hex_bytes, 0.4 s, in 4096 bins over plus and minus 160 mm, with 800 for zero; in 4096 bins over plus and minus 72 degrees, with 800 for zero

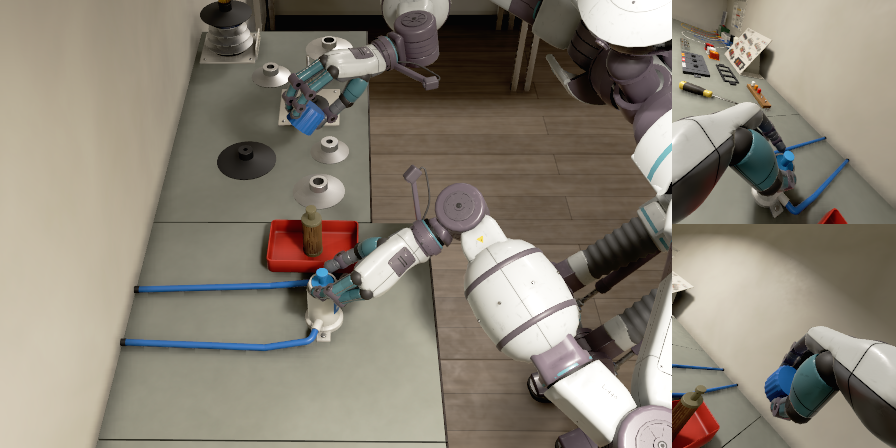R -61 882 1183, -65 71 -29, -60 -71 -38, 48, tips 21 24 153, 30 92 154, 6 91 155. L -27 1002 886, -76 58 30, 36 -1 93, 22, tips 21 -29 154, 22 -89 155, 9 -54 91. Camera 1114, -1 70 71, 100 1 0

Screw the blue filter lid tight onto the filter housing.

8118027FD8208027FFB958008008008008008008008008007FE7F57A97FE7F97FECF68008237F68007D3801800800800
